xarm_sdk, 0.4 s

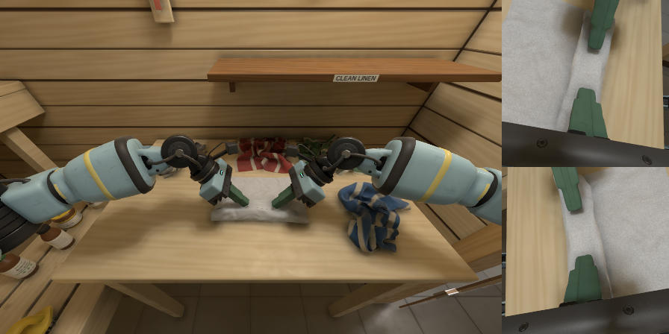R 500 -72 844, -10 65 -76, 99 -1 -13, 0. L 502 19 850, -10 -65 -75, -99 0 13, 0. Base. Head 0 42. Camera 226 0 1224, 74 0 -67, 0 -100 0
right.set_servo_cartesian([499.8, -72.4, 844.2, -169.9, -39.9, 83.0])
right.set_gripper_position(0)
left.set_servo_cartesian([501.8, 19.2, 850.3, 170.3, -40.1, -84.0])
left.set_gripper_position(0)
base.move(0.0, 0.0, 0.0)
head.move(-0.1, 42.0)

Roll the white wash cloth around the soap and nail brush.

right.set_servo_cartesian([507.0, -72.2, 842.4, -169.9, -39.9, 83.1])
right.set_gripper_position(2)
left.set_servo_cartesian([511.3, 18.5, 849.4, 170.3, -40.0, -84.0])
left.set_gripper_position(2)
head.move(-0.2, 41.9)
